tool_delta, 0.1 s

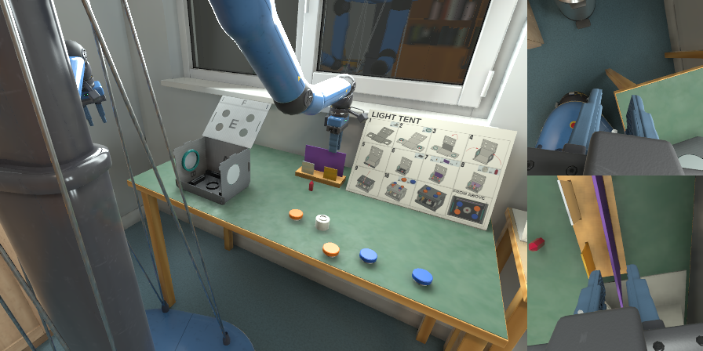R 269 400 989, 0 100 0, 52 0 85, 26. L -563 299 957, -6 95 30, 83 -12 54, 30. Base. Camera 528, 1 47 88, 100 -2 0

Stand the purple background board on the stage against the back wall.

R502499513500500500500 L500500500 B500500500
